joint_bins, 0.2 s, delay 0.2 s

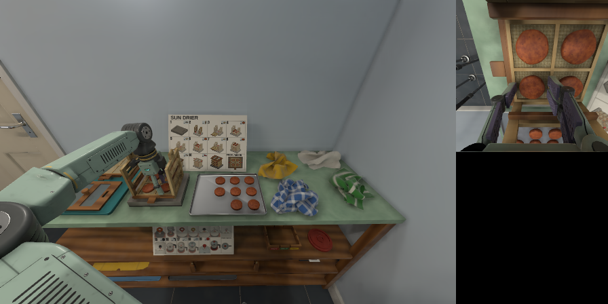R joints -74 108 94 85 65 86 -99, 713 263 72, 0 -12 -99, 100 -1 0, 57. Torso joints 613. Base. Camera 245 -2 542, 84 -2 -55, -2 -100 0

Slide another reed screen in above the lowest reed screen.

129 135 122 122 121 137 130 122 128 128 128 128
